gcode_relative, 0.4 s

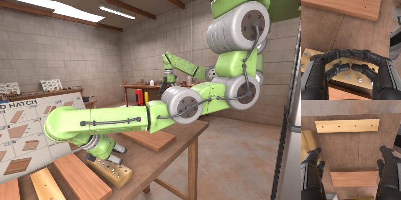R 518 -120 182, 0 0 -100, -100 1 0, 126, tips 18 -74 147, 18 74 147, -18 74 147, -18 -74 147. L 404 419 51, 14 -62 -77, -97 -23 0, 0, tips 18 7 130, 18 -6 130, -18 -9 131, -18 9 131. Base. Camera -6 672 364, 65 -73 -21, -75 -65 -6

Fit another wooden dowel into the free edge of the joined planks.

T2 G91 G1 X9.6 Y-26.9 Z26.3 A3.1 B0.6 C-1.2 S0.0
T2 M100 (thumb) 0.0 -0.2 0.6
T2 M100 (index) 0.0 -0.4 1.2
T2 M100 (middle) 0.0 0.0 1.1
T2 M100 (ring) 0.0 0.0 1.1
